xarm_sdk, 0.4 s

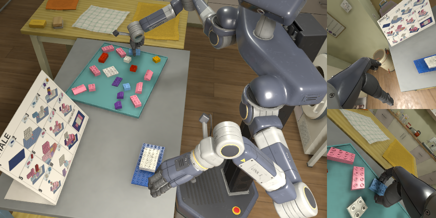R 440 -550 30, 0 0 -100, -11 -99 0, 43, tips 15 18 124, 24 76 125, 6 76 125, -10 40 66, -22 39 59. L 391 404 281, 0 0 -100, -100 0 0, 96, tips 15 12 123, 21 -106 124, 4 -106 125, -13 -107 122, -28 -104 102. Base. Camera 508 794 1034, -13 -66 -74, -99 13 5
right.set_servo_cartesian([440.0, -550.1, 29.8, 179.8, 0.0, -6.3])
right.set_gripper_position(377)
right.move_thumb(15.0, 18.1, 124.3)
right.move_index(23.7, 75.6, 125.3)
right.move_middle(6.0, 75.8, 125.4)
right.move_ring(-9.7, 40.4, 65.8)
right.move_little(-21.6, 38.9, 59.3)
left.set_servo_cartesian([390.7, 403.6, 281.0, 179.8, -0.1, -90.0])
left.set_gripper_position(850)
left.move_thumb(15.1, 12.0, 123.1)
left.move_index(21.1, -105.7, 124.2)
left.move_middle(4.0, -106.2, 125.3)
left.move_ring(-12.5, -106.9, 121.5)
left.move_little(-28.1, -104.4, 102.2)
base.move(0.0, 0.0, 0.0)

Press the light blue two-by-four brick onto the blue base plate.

right.set_gripper_position(280)
right.move_thumb(15.0, 23.1, 124.3)
right.move_index(23.7, 69.9, 125.3)
right.move_middle(6.0, 70.8, 125.4)
right.move_ring(-9.7, 40.4, 65.9)
right.move_little(-21.4, 38.9, 59.4)
left.set_servo_cartesian([390.6, 403.5, 281.0, 179.8, -0.2, -90.0])
